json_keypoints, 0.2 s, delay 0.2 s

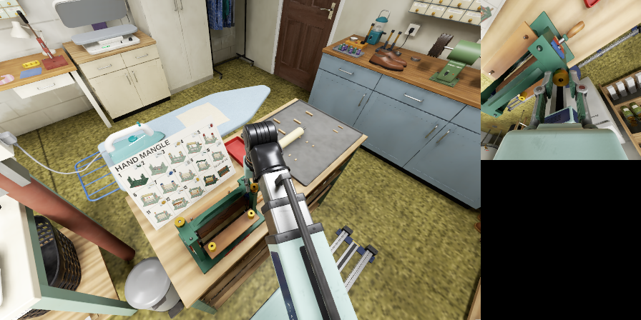R 268 471 217, 0 0 -100, 83 -55 0, 28. Base. Head 50 50. Camera 4 229 778, 41 49 -77, 77 -64 0
{"arm": {"points": [267.6, 471.0, 337.1, 247.4, 484.7, 217.2, 287.7, 457.9, 217.1]}, "base": [0.0, 0.0, 0.000], "head": [0.874, 0.874]}

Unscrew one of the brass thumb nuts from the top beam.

{"arm": {"points": [267.9, 471.2, 337.2, 251.3, 460.9, 217.2, 283.8, 481.8, 217.1]}}
